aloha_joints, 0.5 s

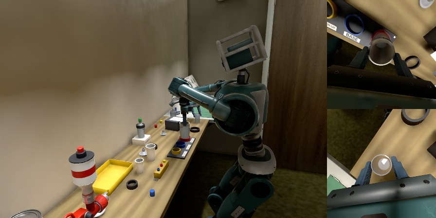R joints 84 77 -99 62 110 -103 -151, 339 -553 67, -36 35 -87, 71 71 -1, 49. L joints 111 -18 -108 75 -64 72 -79, 363 -173 138, 0 -1 -100, 26 -96 1, 64. Torso joints 397. Base. Camera 66 1090 606, 32 -91 -28, -95 -32 -5
[1.932, -0.312, -1.887, 1.311, -1.110, 1.264, -1.379, 0.58, 1.463, 1.345, -1.728, 1.078, 1.922, -1.792, -2.633, 0.44, 0.397, 0.000, 0.000, 0.000]

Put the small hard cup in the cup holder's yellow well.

[1.920, -0.315, -1.898, 1.312, -1.120, 1.251, -1.376, 0.58, 1.463, 1.345, -1.728, 1.078, 1.922, -1.792, -2.633, 0.37, 0.397, 0.000, 0.000, 0.000]
